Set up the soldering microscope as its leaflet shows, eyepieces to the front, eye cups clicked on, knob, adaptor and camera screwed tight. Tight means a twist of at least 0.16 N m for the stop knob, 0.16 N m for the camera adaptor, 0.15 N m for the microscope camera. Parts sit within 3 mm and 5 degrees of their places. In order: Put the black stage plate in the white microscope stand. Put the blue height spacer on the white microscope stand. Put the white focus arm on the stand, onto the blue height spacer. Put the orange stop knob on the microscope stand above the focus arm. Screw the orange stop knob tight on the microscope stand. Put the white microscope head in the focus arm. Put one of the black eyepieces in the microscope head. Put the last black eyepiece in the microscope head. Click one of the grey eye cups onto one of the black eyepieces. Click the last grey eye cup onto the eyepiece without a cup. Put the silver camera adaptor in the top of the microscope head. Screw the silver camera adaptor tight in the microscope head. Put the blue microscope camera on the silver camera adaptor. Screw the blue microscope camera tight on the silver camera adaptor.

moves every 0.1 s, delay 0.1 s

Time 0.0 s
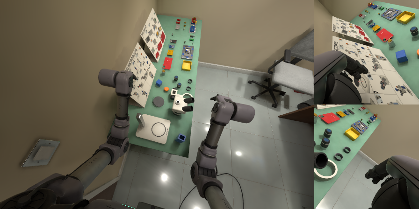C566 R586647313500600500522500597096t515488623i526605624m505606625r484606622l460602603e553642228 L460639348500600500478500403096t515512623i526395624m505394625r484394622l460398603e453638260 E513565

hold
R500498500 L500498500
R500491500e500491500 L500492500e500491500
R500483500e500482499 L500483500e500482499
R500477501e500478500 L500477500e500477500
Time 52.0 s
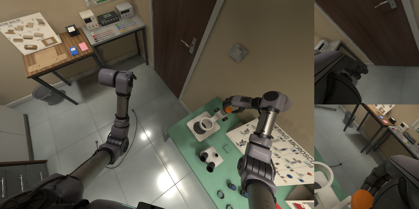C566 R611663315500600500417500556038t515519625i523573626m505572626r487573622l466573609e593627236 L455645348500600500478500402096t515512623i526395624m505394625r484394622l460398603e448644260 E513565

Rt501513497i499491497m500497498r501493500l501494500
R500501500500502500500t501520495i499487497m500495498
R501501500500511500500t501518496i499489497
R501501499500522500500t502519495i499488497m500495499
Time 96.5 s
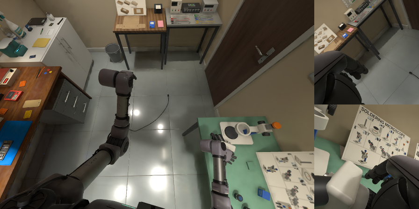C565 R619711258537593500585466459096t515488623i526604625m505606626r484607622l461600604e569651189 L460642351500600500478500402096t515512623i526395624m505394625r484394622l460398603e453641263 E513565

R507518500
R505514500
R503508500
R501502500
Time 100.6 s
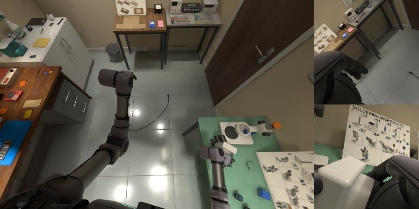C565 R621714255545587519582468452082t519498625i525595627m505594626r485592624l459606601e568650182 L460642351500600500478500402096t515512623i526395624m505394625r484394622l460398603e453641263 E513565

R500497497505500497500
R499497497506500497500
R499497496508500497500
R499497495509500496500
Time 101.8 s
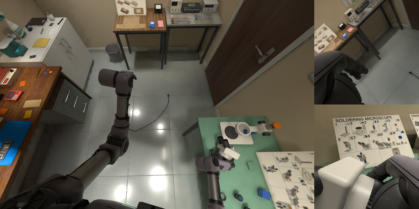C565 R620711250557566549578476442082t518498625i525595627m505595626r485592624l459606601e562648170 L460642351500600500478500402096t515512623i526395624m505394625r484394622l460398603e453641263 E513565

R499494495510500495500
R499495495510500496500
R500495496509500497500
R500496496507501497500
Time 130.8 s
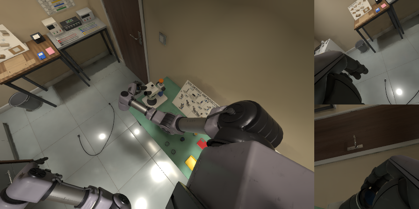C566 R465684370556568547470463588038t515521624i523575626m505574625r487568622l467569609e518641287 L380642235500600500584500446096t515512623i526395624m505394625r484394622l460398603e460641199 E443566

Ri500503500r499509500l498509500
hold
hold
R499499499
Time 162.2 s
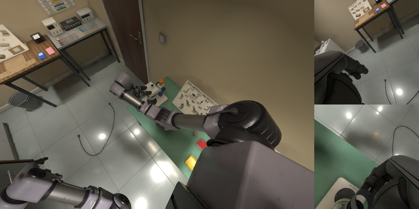C566 R469677353555570545446571455031t515524624i523571625m505570625r488566621l468566610e511636292 L380642235500600500584500446096t515512623i526395624m505394625r484394622l460398603e460641199 E443566

hold
hold
R502502501501499500500
R504504503
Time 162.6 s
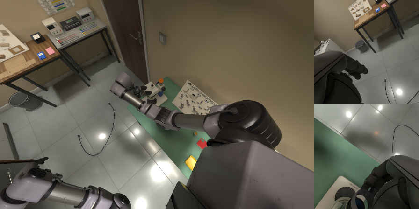C566 R470677353554570546446572455031t515524624i523571625m505570625r488566621l468566610e511636292 L380642235500600500584500446096t515512623i526395624m505394625r484394622l460398603e460641199 E443566

R505505503501499500500
R505505503
R504505503
R504505504
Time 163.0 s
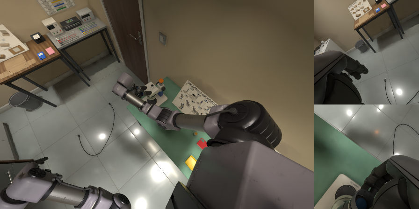C566 R472679355554569547447572455031t515524624i523571625m505570625r488566621l468566610e513637292 L380642235500600500584500446096t515512623i526395624m505394625r484394622l460398603e460641199 E443566

hold
hold
hold
R500500500
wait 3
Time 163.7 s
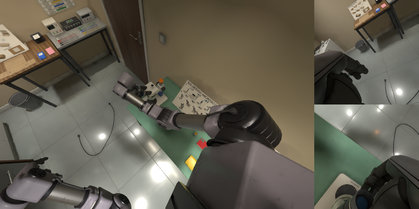C566 R472679355554569547447572455032t515524624i523571625m505570625r488566621l468566610e513637292 L380642235500600500584500446096t515512623i526395624m505394625r484394622l460398603e460641199 E443566

R500500500
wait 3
Rt502510498i499493499m500496499
Rt500503500i500498500m500499500
Rt500499500i500501500m500501500
Rr500501500l500501500
Ri500501500m500501500r500502500l500502500
Rt500499500i500501500m500501500
Rt500497500i500503500m500504500r500504500l499504500
Rt500492500i501507500m500507500r499509500l498508500
Ri501506500r499511500l498511500
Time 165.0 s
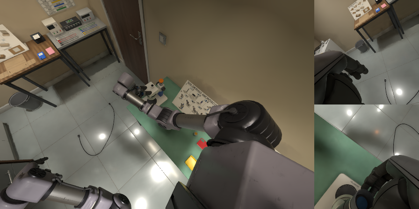C566 R472680355554569547447572455039t515521624i523574626m505574625r487569621l467570610e513637292 L380642235500600500584500446096t515512623i526395624m505394625r484394622l460398603e460641199 E443566

Rm500504500l498509500
Ri500501500
hold
R499498499
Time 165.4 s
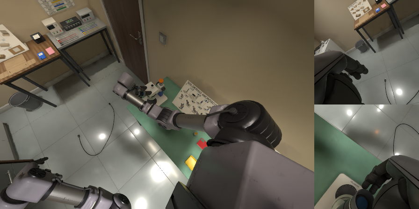C566 R472680355554569547447572455050t515514624i523579626m505579625r486579621l465580610e513637292 L380642235500600500584500446096t515512623i526395624m505394625r484394622l460398603e460641199 E443566

R494492493
R492488486
R498494479498499502500
R508503473496497504500
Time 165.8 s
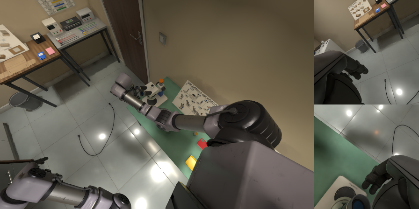C566 R470676349553571547446571454050t515514624i523579626m505579625r486579621l465580610e512638288 L380642235500600500584500446096t515512623i526395624m505394625r484394622l460398603e460641199 E443566

R520512469495496506500
R529519468494495507500
R537523471494495507500
R541525474494495507500
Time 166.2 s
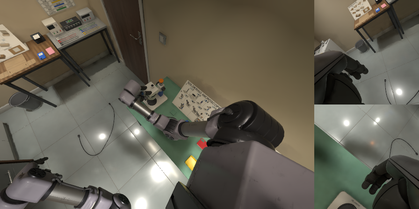C566 R481684336541579545443561445050t515514624i523579626m505579625r486579621l465580610e528648278 L380642235500600500584500446096t515512623i526395624m505394625r484394622l460398603e460641199 E443566

R543526478493496507500
R546528480493496507500
R546528484494496506500
R547529484493495506500
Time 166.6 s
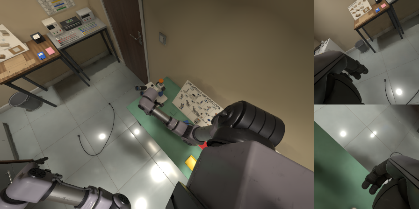C566 R500696327530587539441549436050t515514624i523579626m505579625r486579621l465580610e555653273 L380642235500600500584500446096t515512623i526395624m505394625r484394622l460398603e460641199 E443566

R546527484492495506500
R546526484491495505500
R547526483490496505500
R548526483490497505500
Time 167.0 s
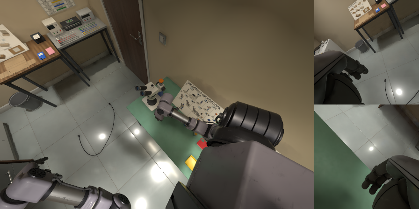C566 R519707319520593530443536426050t515514624i523579626m505579625r486579621l465580610e583648276 L380642235500600500584500446096t515512623i526395624m505394625r484394622l460398603e460641199 E443566

R548525483490498505500
R548524484490498505500
R549523484490500505500
R550522485490501505500
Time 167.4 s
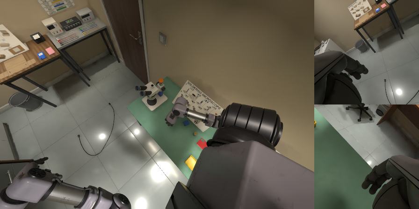C566 R540718311513598516443521421050t515514624i523579626m505579625r486579621l465580610e606635282 L380642235500600500584500446096t515512623i526395624m505394625r484394622l460398603e460641199 E443566

R549522484490503505500
R548521484491504504500
R549521482493505504500
R550521481494506505500
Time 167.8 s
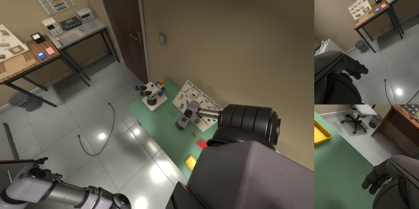C566 R561727303507600503438507422050t515514624i523579626m505579625r486579621l465580610e618624286 L380642235500600500584500446096t515512623i526395624m505394625r484394622l460398603e460641199 E443566

R550520481496508505500
R548519482498508504500
R546520483499508503500
R539520486500507502500
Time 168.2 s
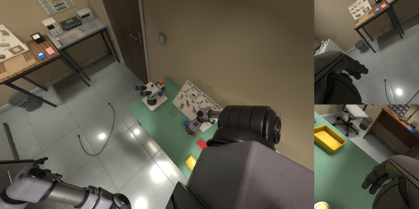C566 R581736295500600499428499430050t515514624i523579626m505579625r486579621l465580610e623618284 L380642235500600500584500446096t515512623i526395624m505394625r484394622l460398603e460641199 E443566

R526522491501505501500
R514522495
R505514497
R501504499500500499500
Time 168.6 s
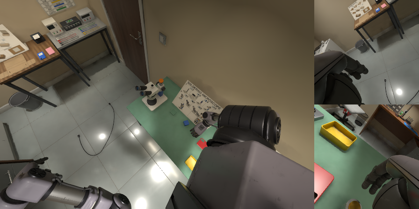C566 R588742292499600500426499433050t515514624i523579626m505579625r486579621l465580610e620621282 L380640235500600500584500446096t515512623i526395624m505394625r484394622l460398603e460639199 E443566

hold
hold
R500512501
R500523501
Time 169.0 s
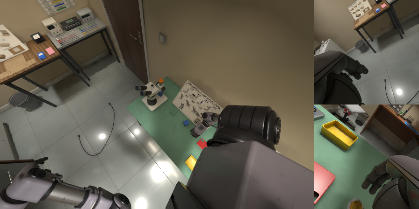C566 R590746292500600500425500433050t515514624i523579626m505579625r486579621l465580610e619624281 L380642235500600500584500446096t515512623i526395624m505394625r484394622l460398603e460641199 E443566

R498524500
R499519500
R500511500
hold
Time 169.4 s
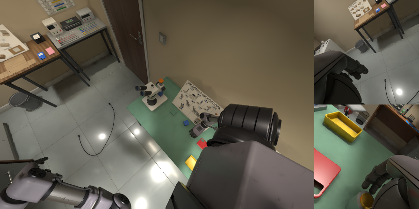C566 R589754292500600500425500433050t515514624i523579626m505579625r486579621l465580610e611632281 L380642235500600500584500446096t515512623i526395624m505394625r484394622l460398603e460641199 E443566

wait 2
Rt500503500i500498500m500498500r500499500
Rt500506500i499495500m500495500r500495500l501497500
Rt500509500i499491500m500492500r501492500l501493500
Rt500511500i499490500m500490500r501490500l502491500
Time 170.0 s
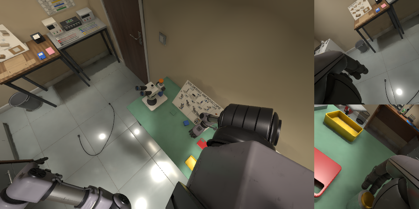C566 R589754292500600500425500433043t515518624i523576626m505576625r487576621l465578610e611632280 L380642235500600500584500446096t515512623i526395624m505394625r484394622l460398603e460641199 E443566

Rt500507500i500495500l502492500
Ri500497499m500499499r501494500l502493500
Rt501508498i500495498m500500499
Rt502514496i499492498m500498499
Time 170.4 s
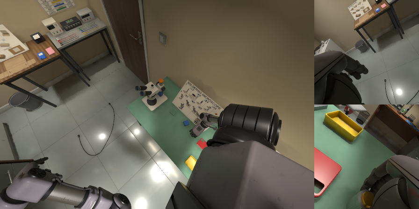C566 R589754292500600500425500433030t515524624i523570625m505569625r487567621l468568610e611632280 L380642235500600500584500446096t515512623i526395624m505394625r484394622l460398603e460641199 E443566

R500498500
R498487502t501514496i499489498m500495499r500498500l500498499
R496475505499500501500t501513497l501497499
R488469513497498502500i499488497
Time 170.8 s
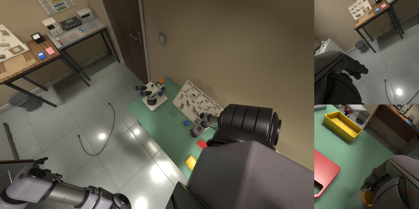C566 R588750293500600500425500434027t515527623i523570625m505569625r488565621l468566609e616627281 L380642235500600500584500446096t515512623i526395624m505394625r484394622l460398603e460641199 E443566

R477470521496496503500
R469471528495495503500
R467472532494495503500
R466472535494494503500
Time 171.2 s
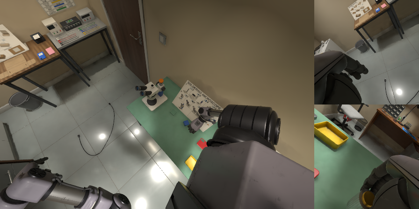C566 R578737302497600493429493429027t514527624i522569625m505568625r488564621l468564609e617622292 L380642235500600500584500446096t515512623i526395624m505394625r484394622l460398603e460641199 E443566

R466472534494493503500
R466473533495493502500
R465472534496494501500
R465472534497494501500
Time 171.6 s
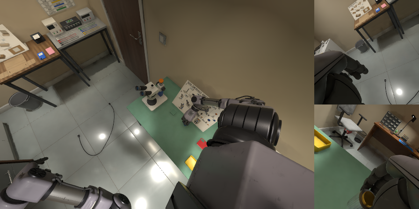C566 R563725317494599485437485424027t514526624i522569625m505568625r488564621l468564609e611621305 L380642235500600500584500446096t515512623i526395624m505394625r484394622l460398603e460641199 E443566

R465473534498494500500
R465473533498495500500
R465473533499495500500
R465471534499495500500
